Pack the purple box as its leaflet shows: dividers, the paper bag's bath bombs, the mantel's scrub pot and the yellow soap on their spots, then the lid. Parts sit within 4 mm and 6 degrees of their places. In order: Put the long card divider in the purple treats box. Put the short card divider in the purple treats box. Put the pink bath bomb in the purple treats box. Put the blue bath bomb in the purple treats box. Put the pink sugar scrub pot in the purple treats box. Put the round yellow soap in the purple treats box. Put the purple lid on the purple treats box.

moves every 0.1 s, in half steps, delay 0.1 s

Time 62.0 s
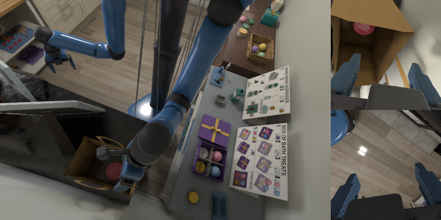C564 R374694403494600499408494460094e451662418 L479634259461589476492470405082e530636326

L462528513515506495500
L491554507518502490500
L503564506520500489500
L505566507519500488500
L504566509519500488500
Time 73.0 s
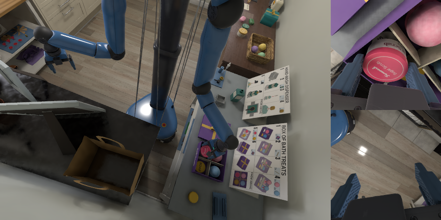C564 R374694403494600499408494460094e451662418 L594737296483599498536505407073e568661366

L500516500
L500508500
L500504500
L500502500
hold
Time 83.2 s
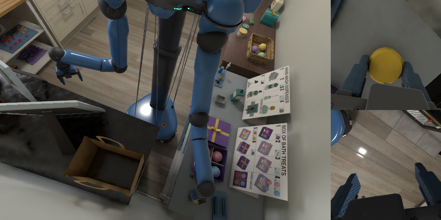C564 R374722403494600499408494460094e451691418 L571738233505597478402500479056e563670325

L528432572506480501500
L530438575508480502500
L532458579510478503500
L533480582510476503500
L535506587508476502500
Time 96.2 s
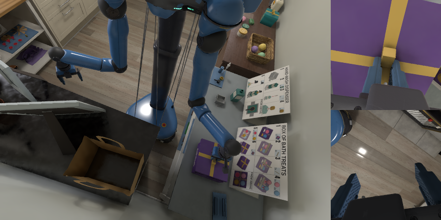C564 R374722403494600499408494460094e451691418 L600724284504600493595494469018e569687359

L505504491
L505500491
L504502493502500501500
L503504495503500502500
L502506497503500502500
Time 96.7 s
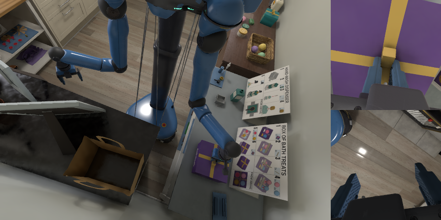C564 R374722404494600499408494460094e451691418 L601726282503600494595495469018e570687358

L501506498503500502500
L501508498503500502500
L502508497503500502500
L502508497503500502500
L501510498502500501500
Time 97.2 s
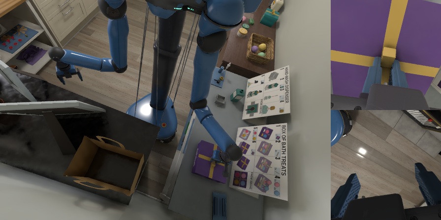C564 R374722404494600499408494460094e451691418 L601729281500600498595499469018e571686355

L500512500
L500512500500500500500
L500512500
L500508500
L500504500
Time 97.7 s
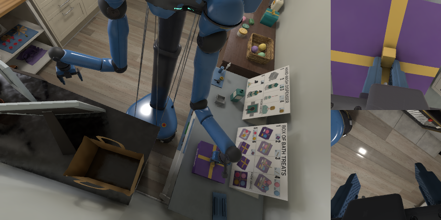C564 R374722403494600499408494460094e451691418 L601732281499600500595500469018e571685354

hold
L500502500
hold
hold
L500502500499500502527
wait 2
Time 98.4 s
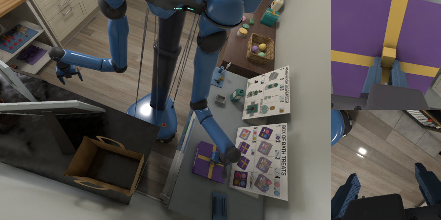C564 R374722404494600499408494460094e451691418 L601732281500600500595500469018e571685354

hold
hold
hold
L499496502
L499490502
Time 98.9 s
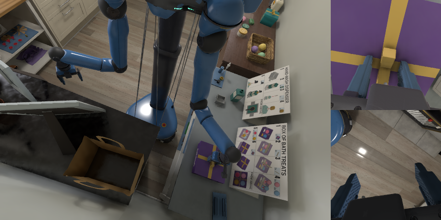C564 R374722403494600499408494460094e451691418 L601733281499600500595501469045e571685354

L500480500
L501462498498500499500
L500446500497500498500
L496432507491500495500
L490426517485500494500
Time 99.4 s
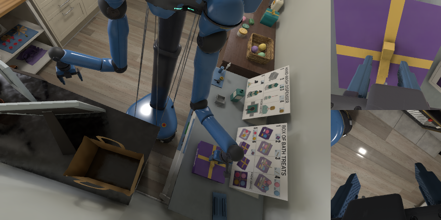C564 R374722403494600499408494460094e451691418 L601725281500600498595499469045e571685354

L474438540481500493500
L462456561482500494500
L465472556487500495500
L474482540490500497500
L486492520494500499500
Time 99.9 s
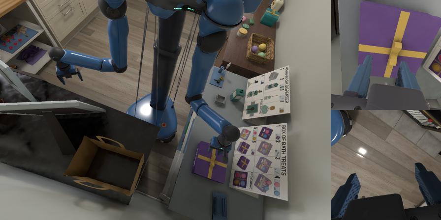C564 R374722404494600499408494460094e451691418 L594710292506598483595488469045e565689368

hold
hold
hold
hold
hold
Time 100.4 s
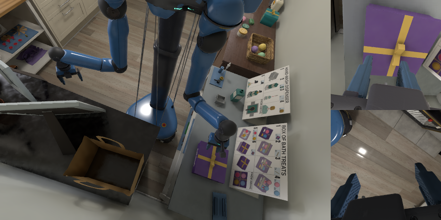C564 R374722403494600499408494460094e451691418 L593709295507598480594487470045e563690372

hold
hold
hold
hold
hold
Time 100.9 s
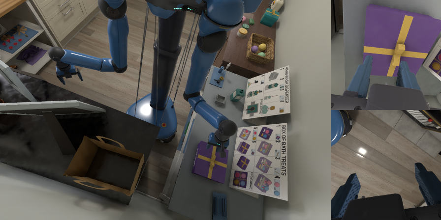C564 R374722403494600499408494460094e451691418 L592709295507598480594487470045e563690372

hold
hold
hold
hold
hold
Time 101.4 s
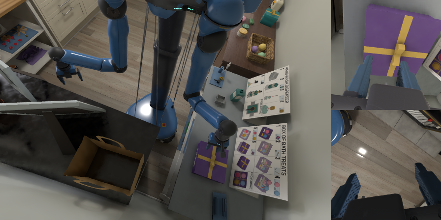C564 R374722404494600499408494460094e451691418 L592709295507598480594487470045e563690372

done
